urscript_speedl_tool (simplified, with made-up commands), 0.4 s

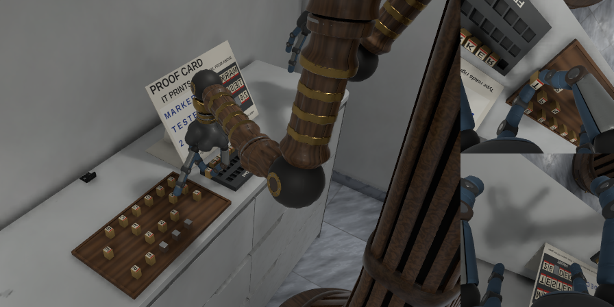R 296 705 1438, 0 100 0, -74 0 -67, 195, tips 0 -110 179, 109 0 179, 0 109 179, -109 0 179. L -57 849 997, 0 100 0, 81 0 -59, 17, tips 0 18 178, 137 0 164, 0 -19 179, -140 0 163. Camera 1826, 0 62 78, 100 -1 0

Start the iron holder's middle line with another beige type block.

right: speedl(in_tool([0.000, -0.001, 0.000, 0.00, 0.00, 0.00]), a=5)
right: rq_move(0)
right: set_thumb([0.000, 0.000, 0.000])
right: set_index([0.000, 0.000, 0.000])
right: set_middle([0.000, 0.000, 0.000])
right: set_ring([0.000, 0.000, 0.000])
left: speedl(in_tool([0.220, -0.005, 0.001, 0.00, 0.00, 0.00]), a=5)
left: rq_move(252)
left: set_thumb([0.000, 0.000, 0.000])
left: set_index([0.009, 0.000, -0.007])
left: set_middle([0.000, 0.000, 0.000])
left: set_ring([0.004, 0.000, 0.003])
